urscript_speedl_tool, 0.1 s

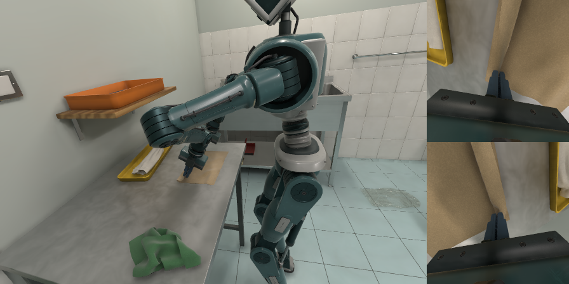R -106 481 959, -45 88 13, -85 -47 25, 2. L -167 482 728, -45 88 12, 85 47 -24, 2. Base. Camera 1330, -4 42 91, 99 10 0

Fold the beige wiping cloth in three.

speedl(in_tool([0.000, 0.000, 0.000, 0.00, 0.00, 0.00]), a=5) # right
rq_move(253) # right
speedl(in_tool([0.000, 0.000, 0.000, 0.00, 0.00, 0.00]), a=5) # left
rq_move(254) # left
set_base([0.000, 0.000, 0.00])
